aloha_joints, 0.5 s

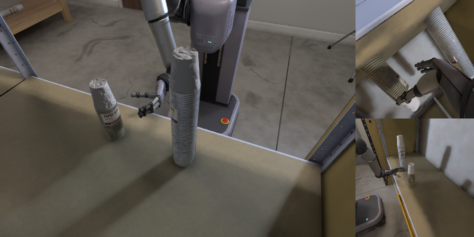R joints 129 -2 24 125 23 90 -108, 531 -93 102, 72 -69 -1, 69 72 -1, 81, tips 12 -10 103, 18 89 104, 3 89 105, -11 90 102. Torso joints 464. Camera 947 238 588, -62 -28 -73, -39 92 -1
[2.257, -0.040, 0.410, 2.179, 0.405, 1.571, -1.882, 1.00, 0.012, -0.010, 0.103, 0.018, 0.089, 0.104, 0.003, 0.089, 0.105, -0.011, 0.090, 0.102, 0.464]

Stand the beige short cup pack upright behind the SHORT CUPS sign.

done
